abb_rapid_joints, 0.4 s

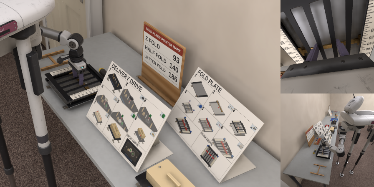R joints -70 88 108 141 105 80 -50, 534 3 842, 0 0 -100, 38 92 0, 56. Torso joints 676. Base. Camera -598 -1050 1909, 69 41 -60, 53 -84 3
MoveAbsJ [-70.5,88.5,107.8,141.0,105.0,80.3,-49.6], vmax, fine, tool0;
g_MoveTo 55.7;
Set_torso [676.4];
Set_base [0.0,0.0,0.0];

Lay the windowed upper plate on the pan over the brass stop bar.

MoveAbsJ [-70.4,87.9,109.1,140.6,106.5,79.7,-49.6], vmax, fine, tool0;
g_MoveTo 45.8;
Set_base [0.0,-0.1,0.0];
